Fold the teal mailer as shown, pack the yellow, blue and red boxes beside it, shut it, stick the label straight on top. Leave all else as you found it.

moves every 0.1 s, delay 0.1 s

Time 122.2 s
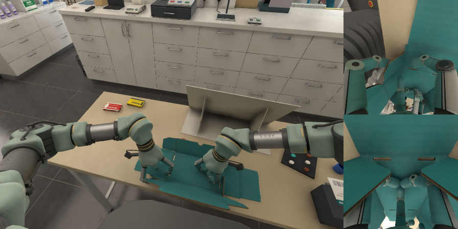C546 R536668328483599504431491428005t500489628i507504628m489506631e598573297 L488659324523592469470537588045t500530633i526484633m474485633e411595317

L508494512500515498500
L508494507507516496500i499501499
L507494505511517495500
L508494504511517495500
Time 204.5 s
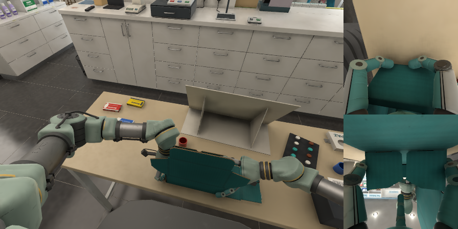C546 R542652324413542526455455423138t500422647i579549640m448530650e626597254 L497666326505599488467513593036t500526632i523488633m477487633e425595323

Rt501504501i494493505m493504499 Lt500496501i494502500m501500500
R499500499t501504501m494503499 Lt500495500i495502500
Rt501503501i494493505m495502499 Li495502500
R499501499 L500499499t500496500i494502499
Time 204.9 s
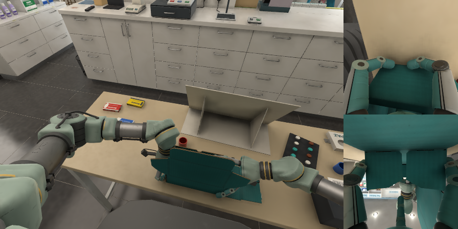C546 R542653324413542526455454423142t500422647i581549639m441534649e626597253 L497666326505599488466513593032t500522633i520489634m477487633e425595323

R499501499 Li494502499m501500500
R499502500t501505502i492492505m501500500 L501499498t500502500i494502499
Rt501506502m502499500 Li493502499
R498502499t501507502i491491506m504498501 Li493502498m501500499
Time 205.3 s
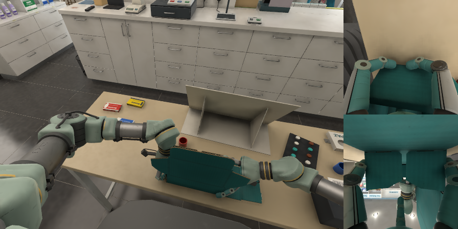C546 R543653324413542526455454423142t500422647i579549640m440534649e626597254 L497666326505599488466513593030t500522633i518492634m476487633e426595323

Rt501509502i489489507m506497501 Li492502498
R498501499t501509502i489488507m506497501 Li492502498
Rt501508502 L502499499i492502498
Rt501507502i491489506m501500500 Li491502498
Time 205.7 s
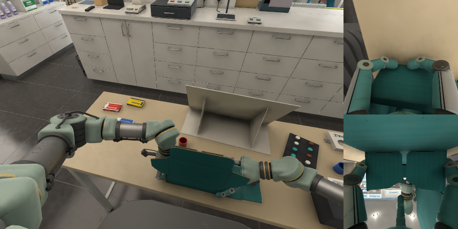C546 R543653324413543526455454423139t500423647i579549640m446531650e626597254 L497666326505599488467513593029t500523633i516495635m476486633e425595323

Rt501505502i493490506m497502500 Li491501498
Rt501504501i494491505m495503499 Li490501498
Rt500503501i495492505m494503499 Li490501497
Li489501497
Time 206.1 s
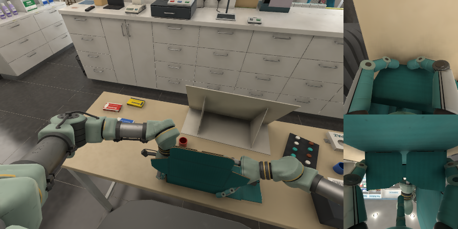C546 R543653324413543526455454423142t500422647i579549640m442534649e626597254 L497666326505599488467513593028t500523633i515497636m476486633e426595323

Ri495492504m497502499 Li489501497
Lt500495498i488502492m507504497
Ri494491505m500500499 Lt500489494i481506484m514508491
Rt500508502i492490506m503498501 Lt500485491i475509477m520512486
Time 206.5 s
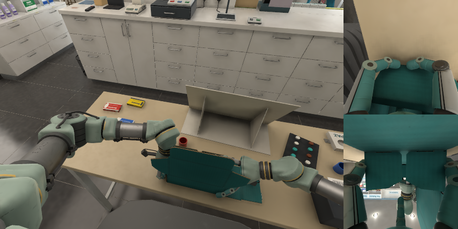C546 R543653324413543526455454423142t500421646i579549639m440535649e626597254 L497667326505599488466513593018t500518630i511500633m481489630e426595323

Rt501510503i490488507m506496502 Li477507480m516509489
Rt501508502i490489506m504497501 Lt500491496i481504488m511506495
hold
Ri491490506 Lt500490495i480504487m512507493
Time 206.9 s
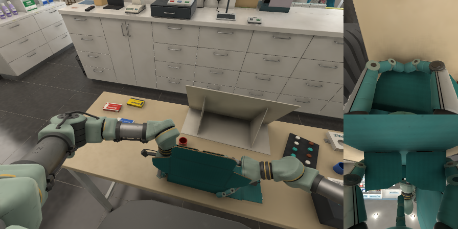C546 R543653324414543526454455423141t500421646i578548640m445532650e626597254 L497667326505599488466513593008t500514629i506503630m487493628e426595323

Lt500488493i479505485m514508491
Ri493491505m499501500 Li478505484
Rt500506502i494491505m497502500 Lt500487492m515508489
Rt500505502i495492504m496503499 Li477506482
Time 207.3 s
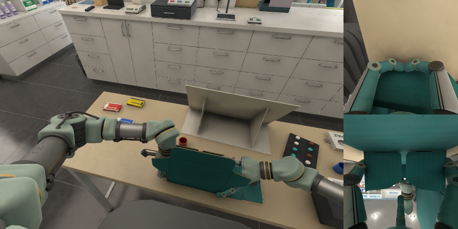C546 R543653324414543526454455423142t500421646i579548640m444532650e626597254 L497667326505599488466513593007t500513631i506504632m487493630e426595323

Lt500486491m516509488
Rt500507502i494491505m500501500
Rt500509503i492490506m503498501 Li477506481
Lt500486490i476506481m517510487
Ri491490506m503498501
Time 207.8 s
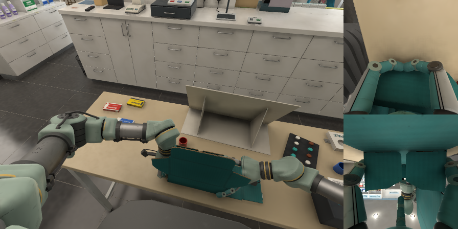C546 R543653324414543526454455424142t500421646i579548640m443533650e626597254 L497667326504599488466513593007t500513632i505503633m487493630e426595323

Rt500510503i490489507m503498501
Rt500506502i494493504m501499500 L503498499500499498500m517510486
Rt500501501i499499501m499501500 L501498499499494493500
Rt500499500i501501499m497502500 L500498499497490489500
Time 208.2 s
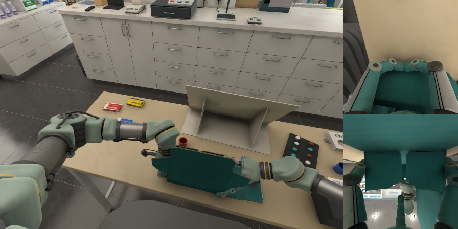C546 R543653324414543526454455424141t500421646i579548639m445531650e626597254 L497666326505599488465513593007t500513632i505504633m487493631e424595322

Rt500498500i502501498m496503500 L499498499495487487500
Rt500497500i503501498m495503500 L500498499494487487500m517511485
Rt500492496i506502496m491505498 L500497499494486486500i476507478m517511485
Rt500483489i514506491m478513489 L500497499494487486500i476507479m517511485
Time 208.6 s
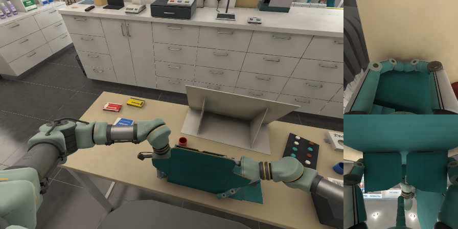C546 R543653324413543526454455423142t500415645i583551636m440535650e626598254 L497666325521596484454524585007t500512632i505504633m487491632e416600316

R499499499t500475479i515505489m470517482 L499497499493487487500
Rt500479483i508503494m473515482 L499498499492487487500
Rt500491492i501500499m483509487 L499498499491487487500
Rm492504493 L498498500492489489500m517513484
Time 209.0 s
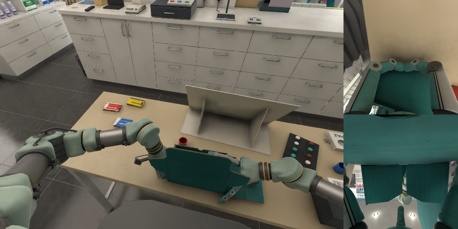C546 R542654324413542526455454423142t500393629i596555628m410552633e626598254 L498666325539590480446539574008t500512632i505504633m488489633e409605310

Rt500499499m497502497 L498498500495493493500t500487490i477506481m516513484
Lt500492494i482503487m512511489
L499500498499499498500t500496497i487499493m506508493
Lt500496496i486500491m508509492
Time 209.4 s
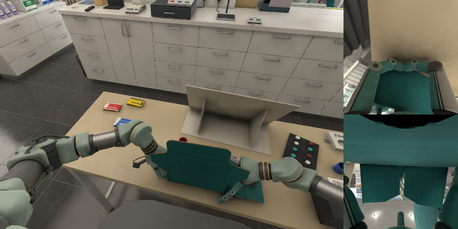C546 R542654324413542526455454423142t500391627i595555629m405555629e626598254 L498665326547586479443547568008t500513632i505504632m487488634e407606308

Lt500495495i486500490m509510490
R503497498 Li485500490m510511490
R512493496 Lt500496496i487499491m509510491
R521489494 Lt500496496i486499491m510510491
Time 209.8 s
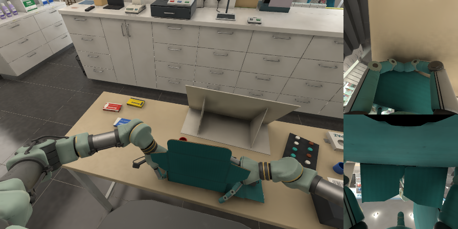C546 R543653324413542526455454423142t500391627i595555629m405555629e626597253 L498665326547586479444548567009t500513631i505504632m487488634e407606307

R526487493 Li487498491
R527487492 L499500499t500497497i487497492m509509491
R527487492 Lt500498497i488496493m508509492
R523488493 Lt500499498i489496494
